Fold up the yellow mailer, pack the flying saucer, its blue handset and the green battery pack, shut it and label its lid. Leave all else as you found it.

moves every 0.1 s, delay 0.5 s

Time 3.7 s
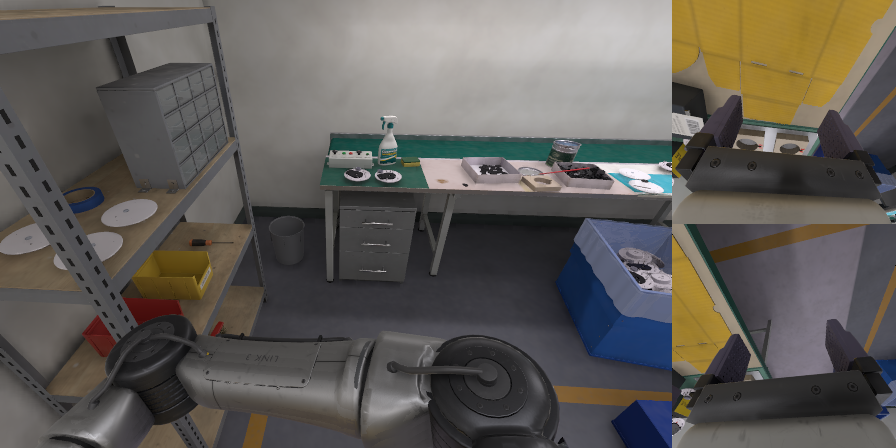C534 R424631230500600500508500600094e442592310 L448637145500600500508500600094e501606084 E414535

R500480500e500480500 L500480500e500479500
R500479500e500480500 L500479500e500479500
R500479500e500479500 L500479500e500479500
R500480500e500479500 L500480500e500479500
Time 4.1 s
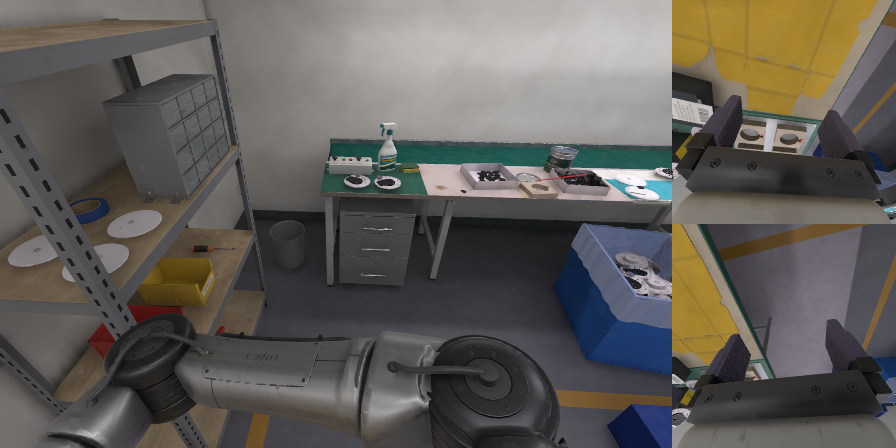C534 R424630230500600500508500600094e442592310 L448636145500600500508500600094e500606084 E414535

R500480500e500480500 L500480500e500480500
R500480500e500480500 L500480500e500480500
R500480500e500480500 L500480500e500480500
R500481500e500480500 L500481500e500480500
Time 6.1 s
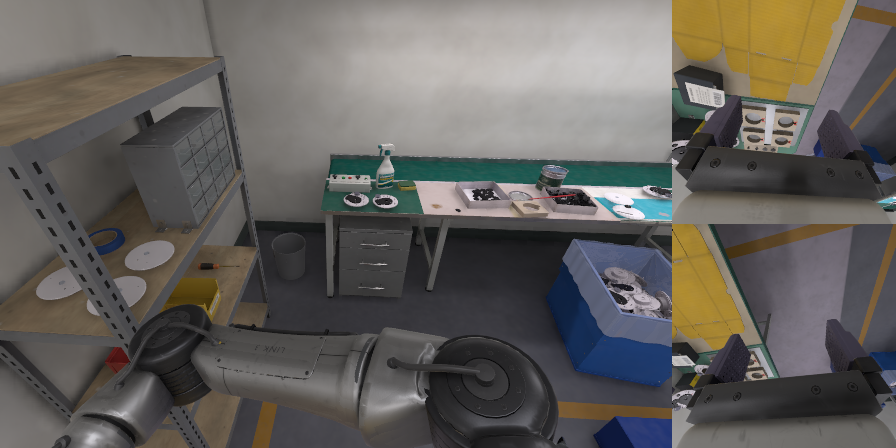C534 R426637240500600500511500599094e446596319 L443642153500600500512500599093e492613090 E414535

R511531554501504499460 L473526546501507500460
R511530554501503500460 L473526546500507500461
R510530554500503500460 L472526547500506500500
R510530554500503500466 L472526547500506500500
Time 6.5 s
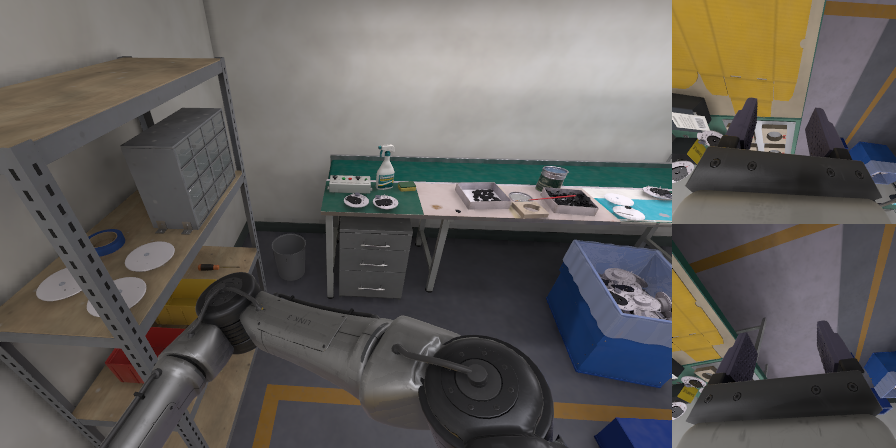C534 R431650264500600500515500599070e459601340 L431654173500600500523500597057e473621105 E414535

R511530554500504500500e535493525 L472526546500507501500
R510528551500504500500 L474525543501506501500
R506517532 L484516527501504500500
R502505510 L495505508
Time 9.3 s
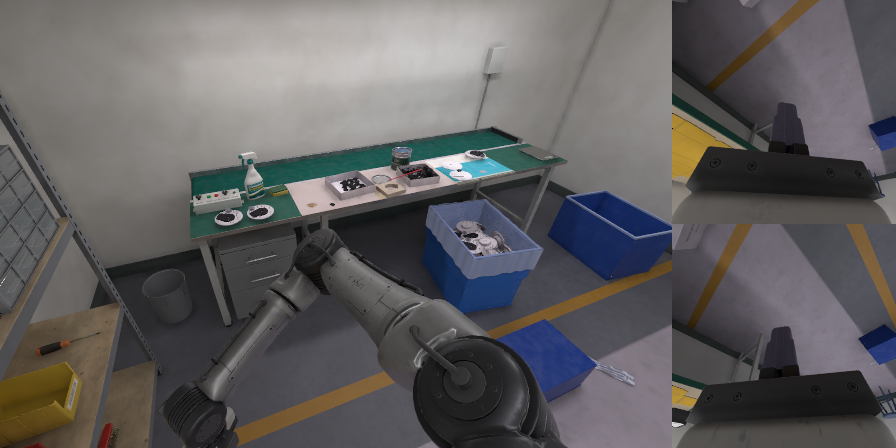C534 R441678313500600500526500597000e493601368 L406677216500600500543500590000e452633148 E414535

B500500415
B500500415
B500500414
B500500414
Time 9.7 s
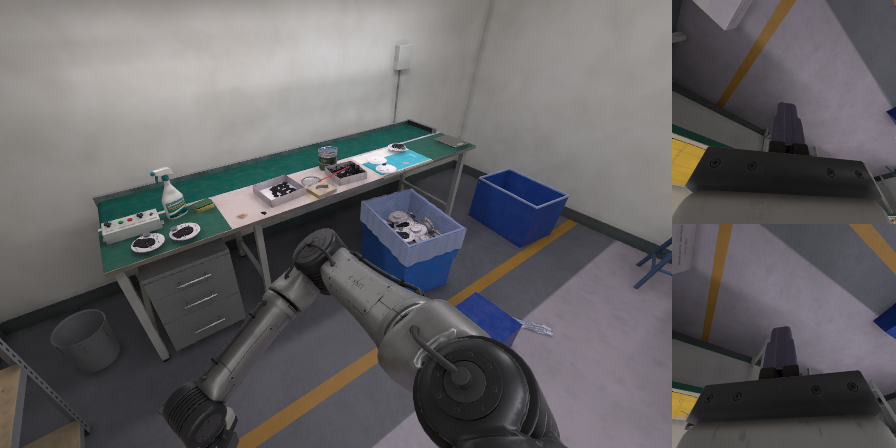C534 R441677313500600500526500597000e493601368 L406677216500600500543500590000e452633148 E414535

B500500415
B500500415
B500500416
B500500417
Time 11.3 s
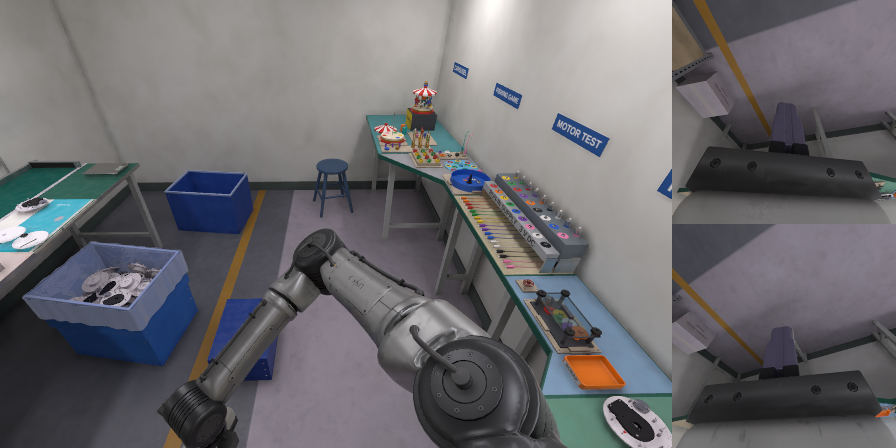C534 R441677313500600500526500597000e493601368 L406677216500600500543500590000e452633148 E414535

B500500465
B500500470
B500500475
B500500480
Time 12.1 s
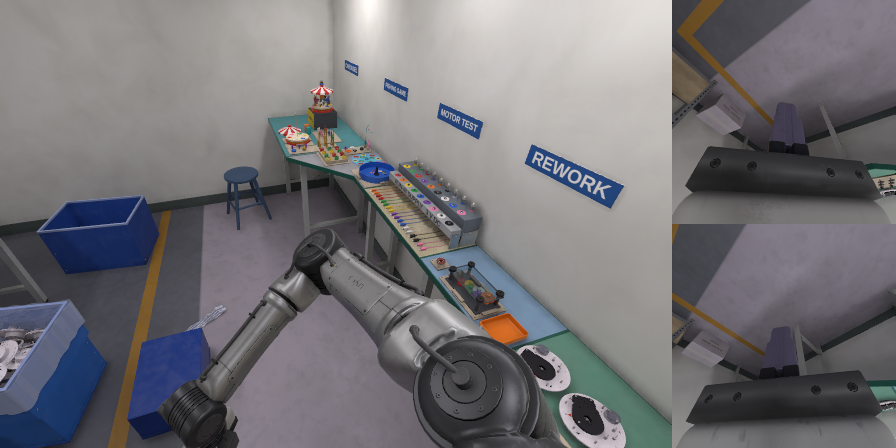C534 R441678313500600500526500597000e494601368 L406677216500600500543500590000e451633149 E414535

hold
B500500498
B500500495
B499501491
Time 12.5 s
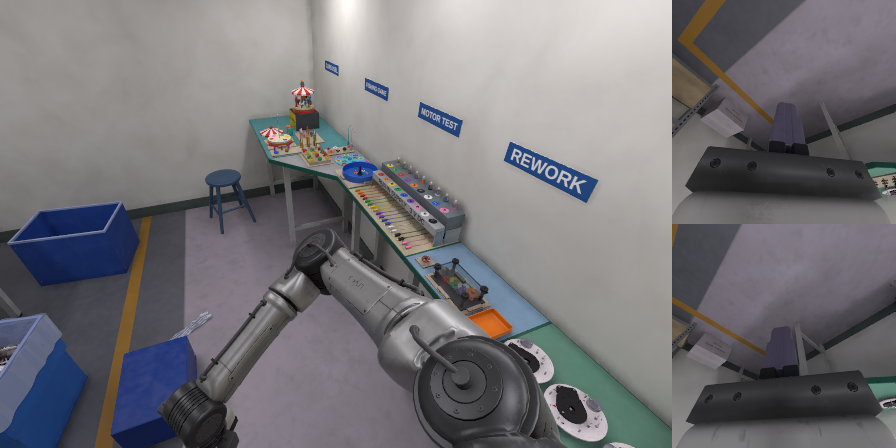C534 R441678313500600500526500597000e493601368 L406677216500600500543500590000e452633148 E414535

B499502486
B499503481
B499503477
B498503473
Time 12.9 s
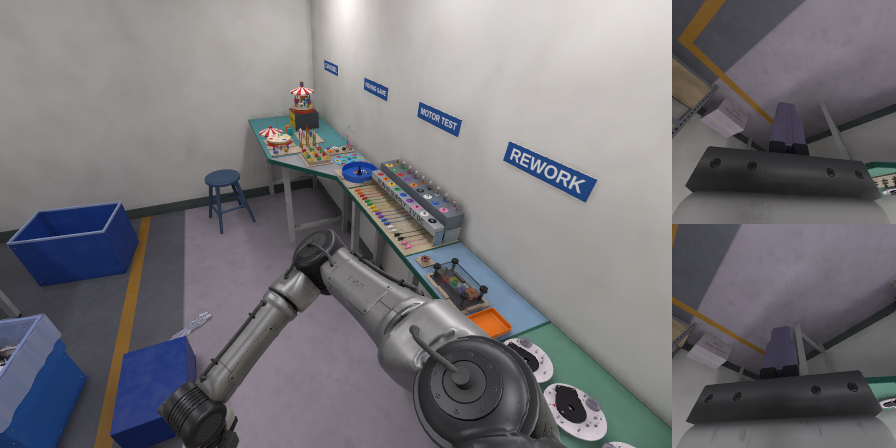C534 R441678313500600500526500597000e494601368 L406677216500600500543500590000e452633148 E414535

B497504468
B497506464
B497507460
B495507456
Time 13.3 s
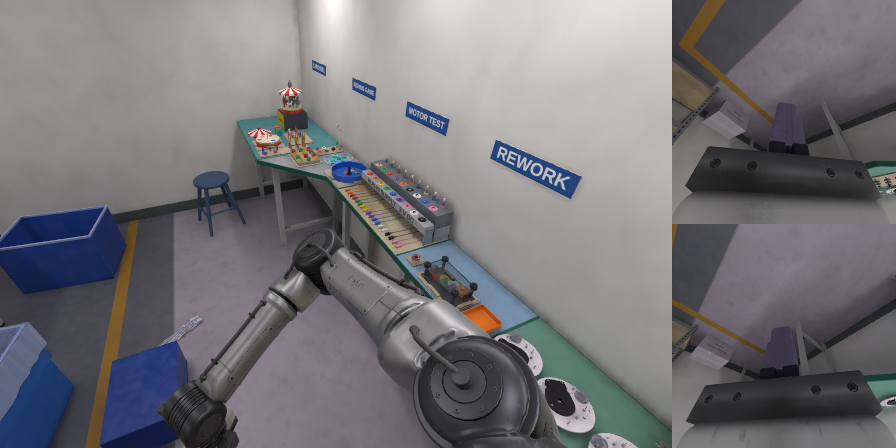C534 R441678313500600500526500597000e493601368 L406677216500600500543500590000e452633148 E414535

B494508452
B494509448
B492510444
B490511441
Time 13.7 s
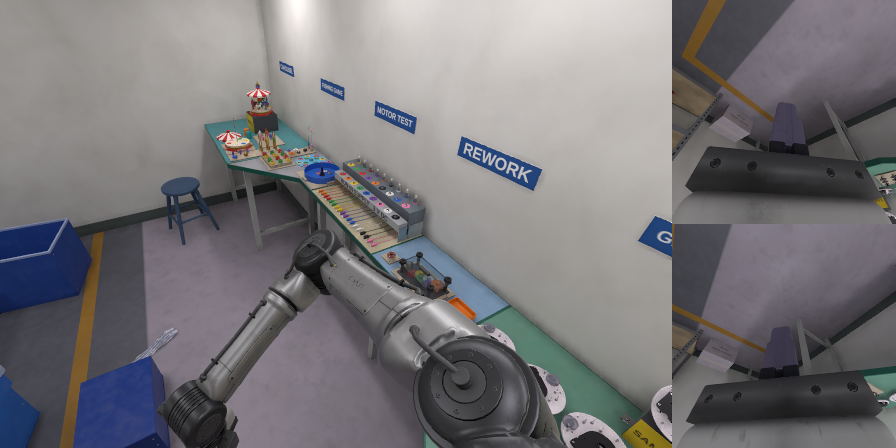C534 R441678313500600500526500597000e493601368 L406678216500600500543500590000e452633148 E414535

B489512438
B487512434
B485513431
B483513429
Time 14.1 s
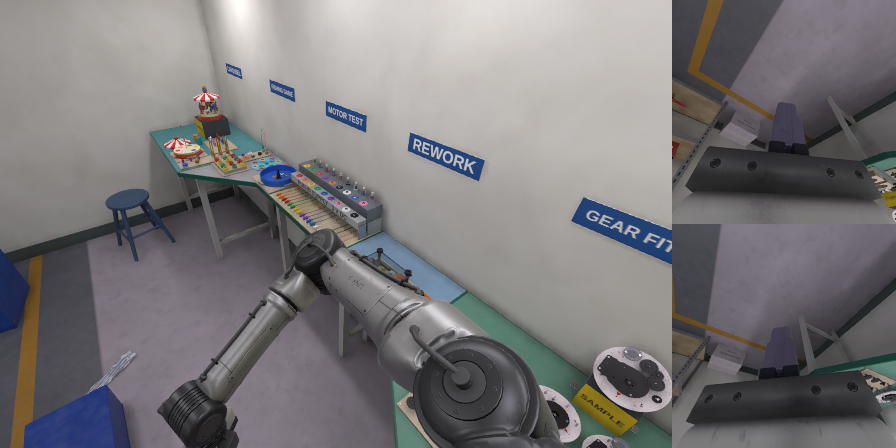C534 R441678313500600500526500597000e493601368 L406678216500600500543500590000e452633148 E414535

B481513426
B479514424
B477513422
B474512420
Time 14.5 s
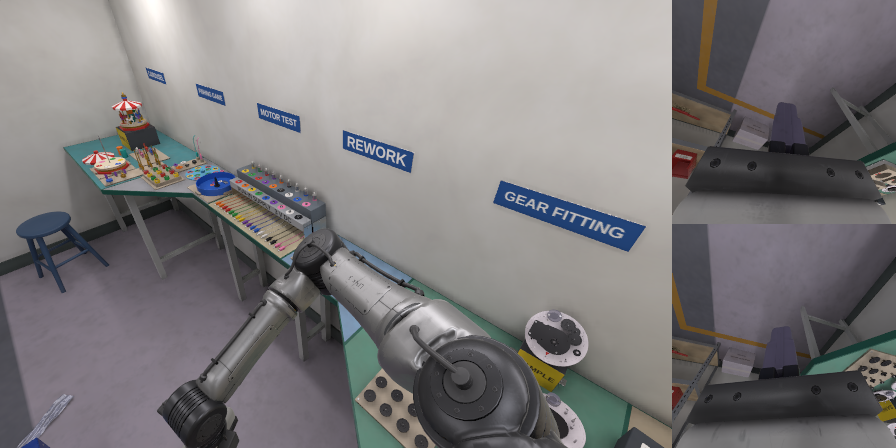C534 R441677313500600500526500597000e493601368 L406677216500600500543500590000e452633148 E414535

B472511418
B470510417
B469509415
B467507414
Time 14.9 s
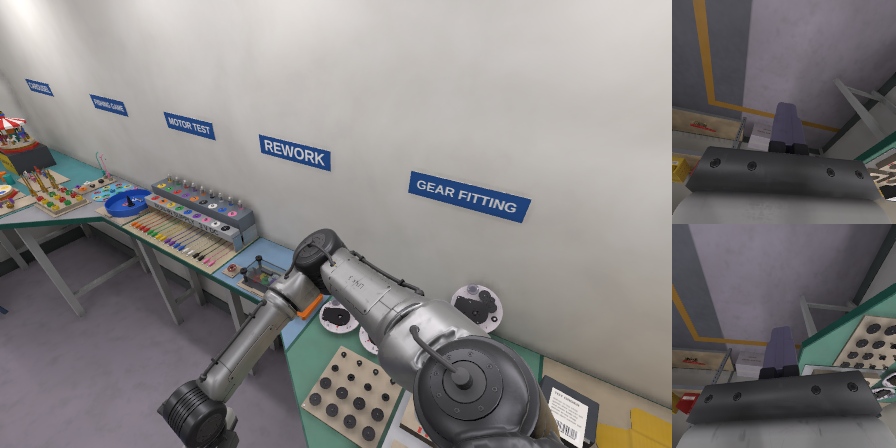C534 R441677313500600500526500597000e493601368 L406677216500600500543500590000e452633148 E414535

B466504414
B465502413
B465500413
B465498413
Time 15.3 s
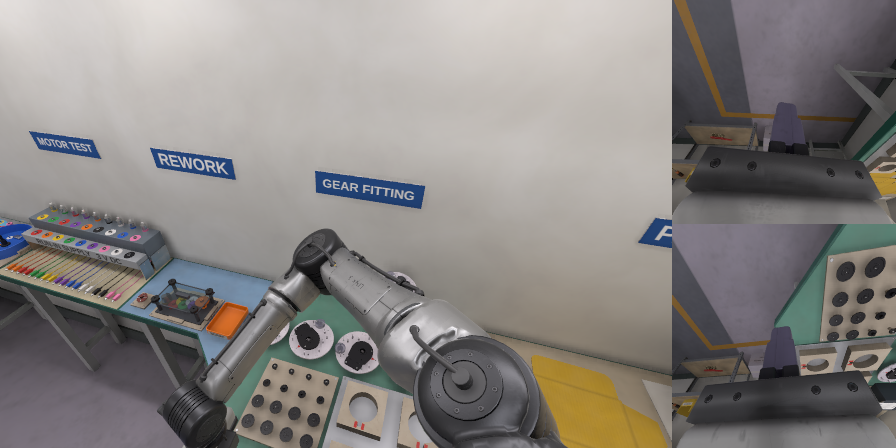C534 R441677313500600500526500597000e493601368 L406677216500600500543500590000e452633148 E414535

B466496413
B467493414
B468491414
B469489415
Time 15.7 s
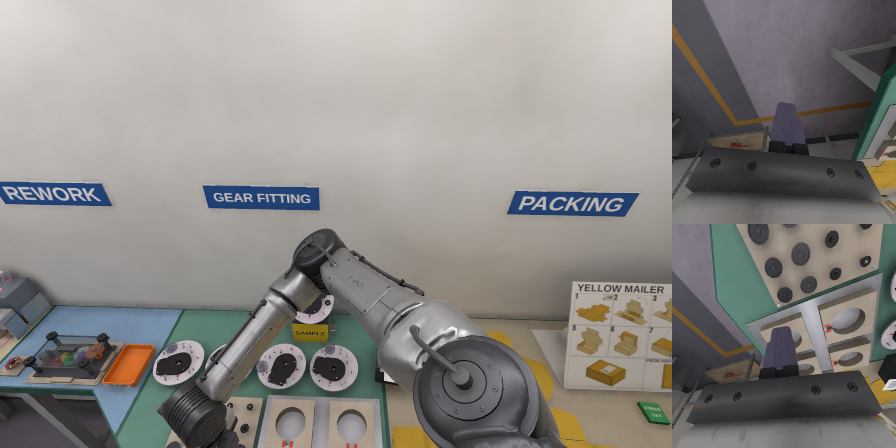C534 R441677313500600500526500597000e500601369 L406677216500600500543500590000e451633151 E414535

B471488416
B473487418
B475486420
B478485421
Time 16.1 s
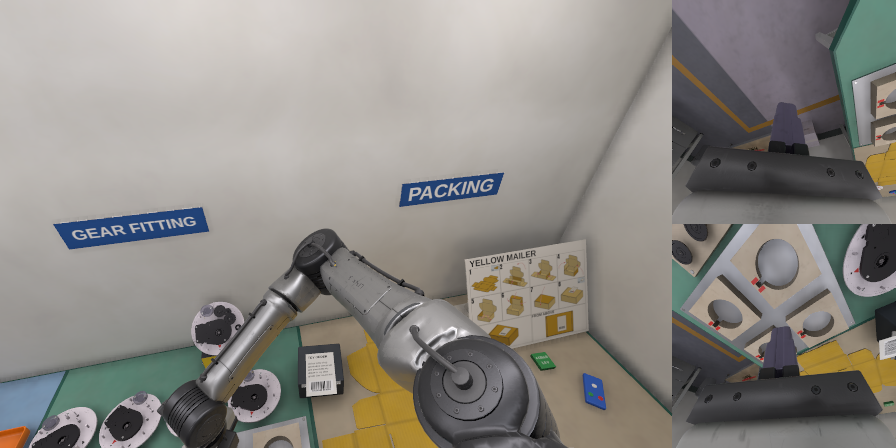C534 R441678313500600500526500597000e493601368 L406677216500600500543500590000e452633148 E414535

B480484422
B482485425
B484485429
B487485432
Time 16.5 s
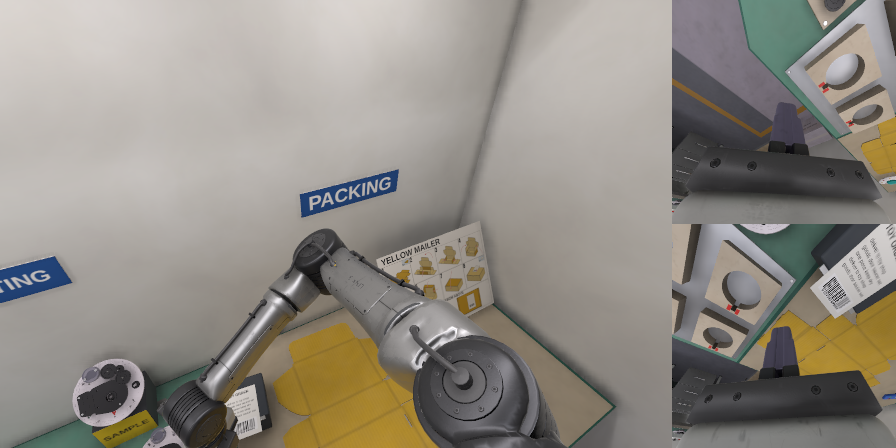C534 R441678313500600500526500597000e493601368 L406678216500600500543500590000e452633148 E414535

B488486434
B490487436
B492488440
B493489444
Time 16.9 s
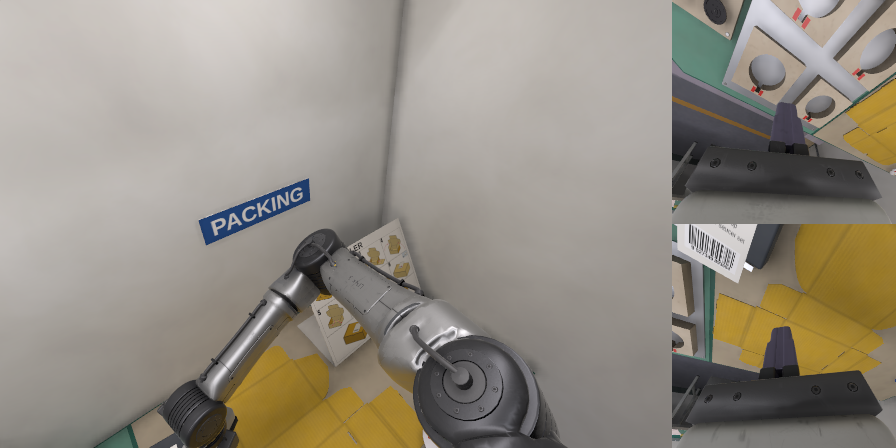C534 R441677313500600500526500597000e498601370 L406677216500600500543500590000e451633151 E414535

B495490448
B496491451
B496493455
B497493459
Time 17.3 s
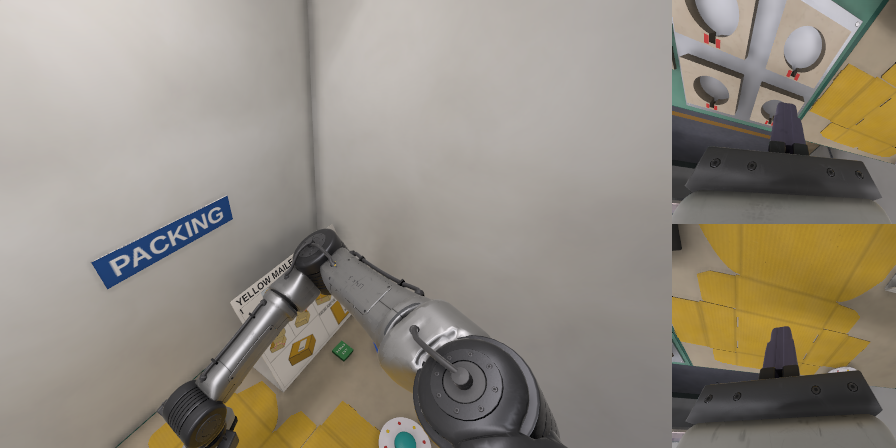C534 R441678313500600500526500597000e493601368 L406677216500600500543500590000e452633148 E414535

B498494463
B498495467
B499496472
B499497477
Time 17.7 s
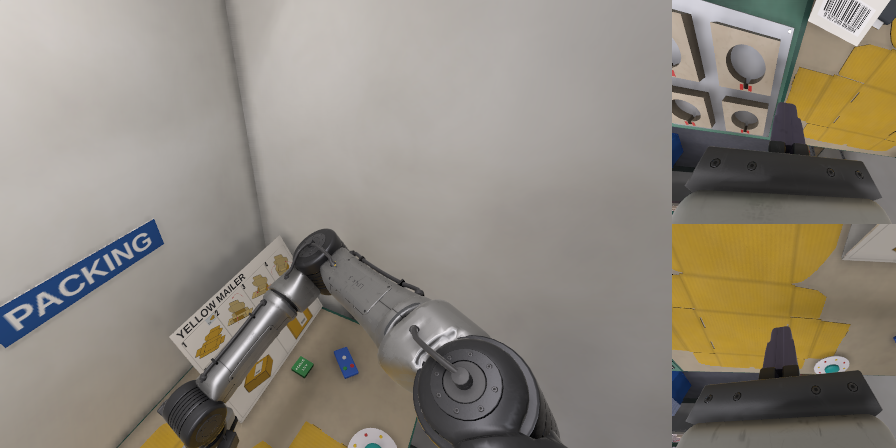C534 R441677313500600500526500597000e493601368 L406677216500600500543500590000e452633148 E414535

B499498481
B500498485
B500498489
B500499494
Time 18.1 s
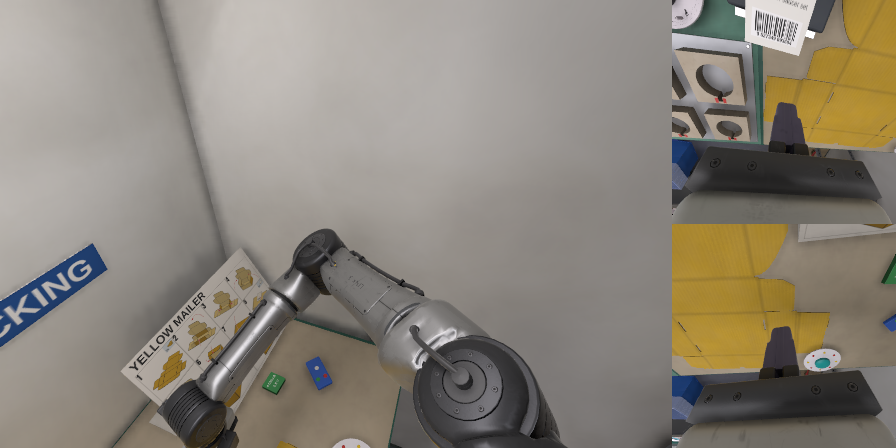C534 R441677313500600500526500597000e493601368 L406677216500600500543500590000e452633148 E414535

hold
hold
hold
hold
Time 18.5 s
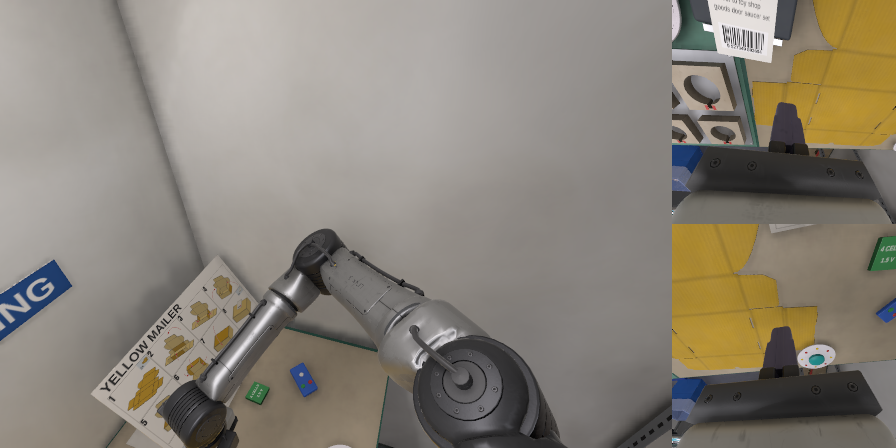C534 R441678313500600500526500597000e493601368 L406677216500600500543500590000e452633148 E414535

E501501
E513506
E538517
E569531
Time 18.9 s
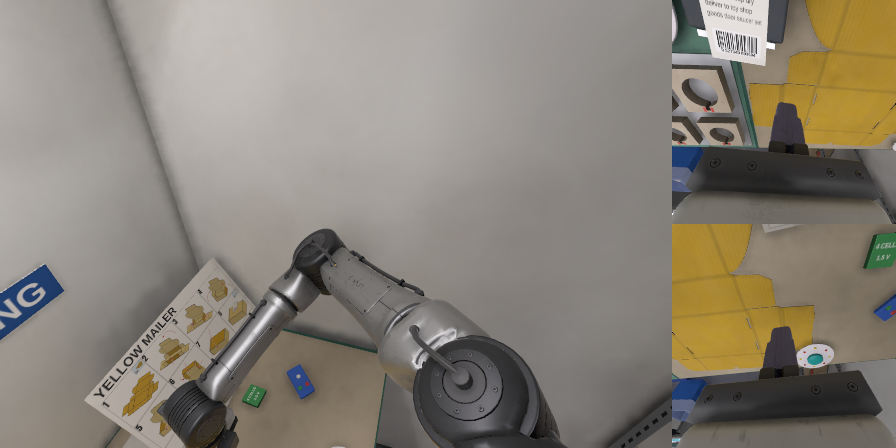C534 R441678313500600500526500597000e493601368 L406677216500600500543500590000e452633148 E414535

E601545
E627557
E645565
E652568
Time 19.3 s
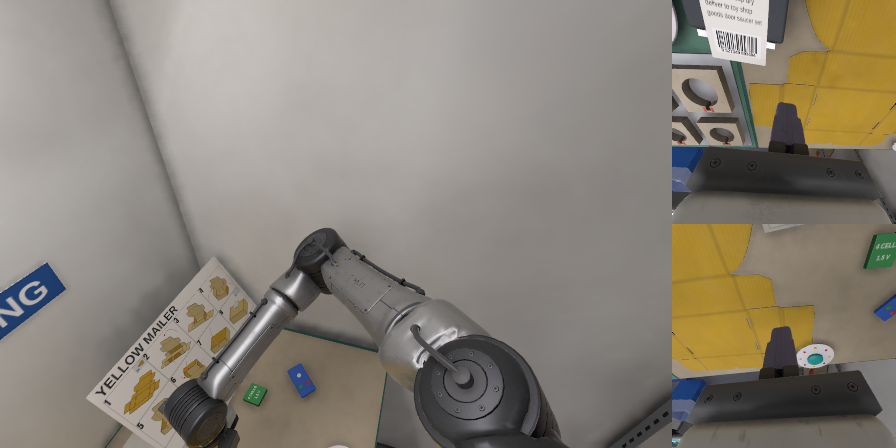C535 R442677313500600500527500596000e495601368 L406677217500600500544500590000e451633149 E415536

E649566
E635560
E611549
E579535
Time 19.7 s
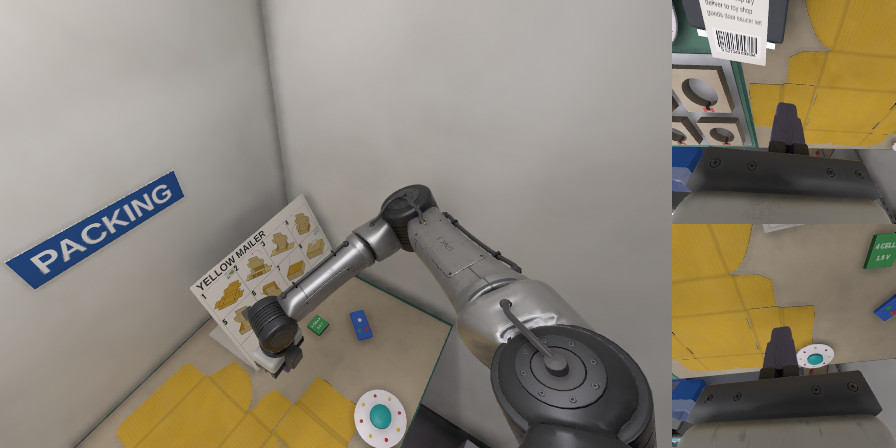C544 R476674330500600500560500580000e545598362 L407674253500600500573500568000e425630173 E436545

hold
hold
hold
hold
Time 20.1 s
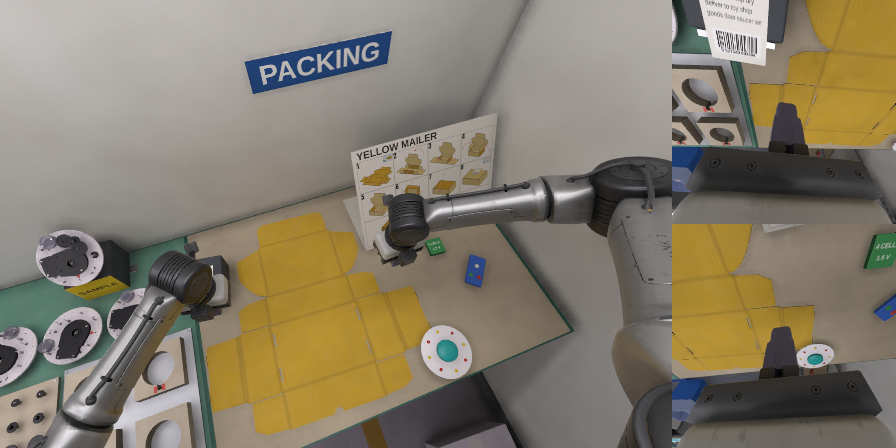C561 R538670328500600500596500529000e612594313 L437670307500600500599500511000e403626232 E473562

hold
hold
hold
R499524500 L499524499
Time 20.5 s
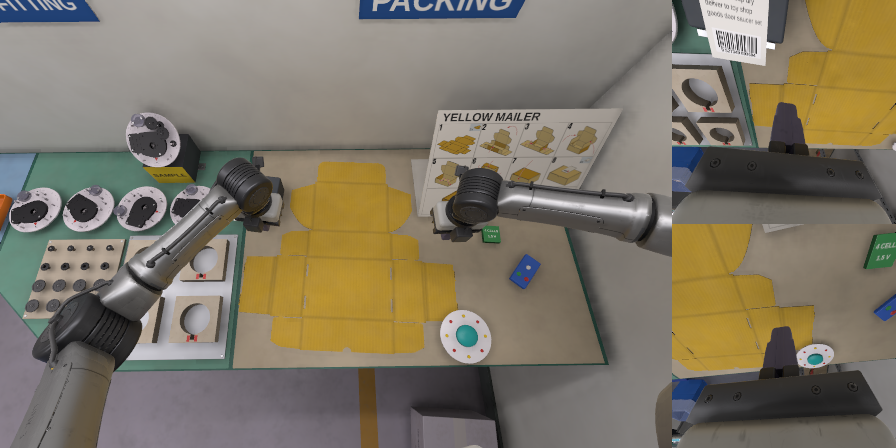C567 R560669316500600500600500502000e628592282 L457669323500600500599500485000e405624259 E488568

R497547500 L497547499500499500500
R496557498500499500500 L497558496
R497556499 L497556497
R498550501e482523503 L499550499501499500500
R499541500 L499542499
R499529500 L499530500
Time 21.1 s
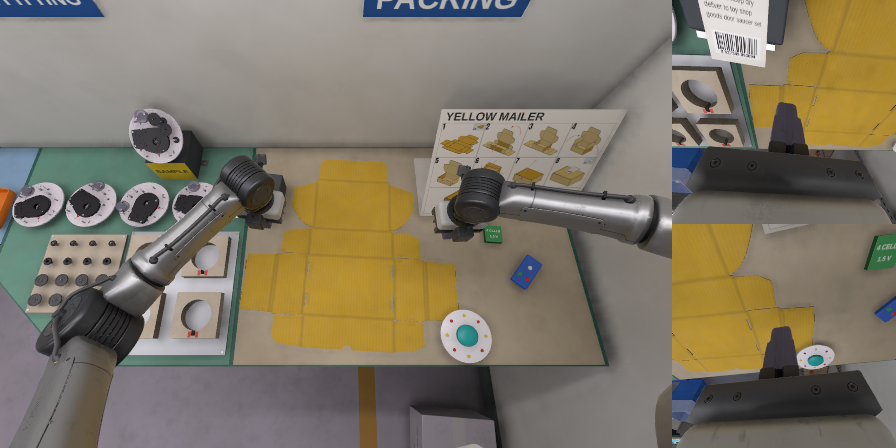C568 R560672316500600500600500502000e627594281 L458672323500600500599500484000e406625259 E489569

R500519500 L500519500
R500513500 L501513500
R501510500 L500510500
L499506500
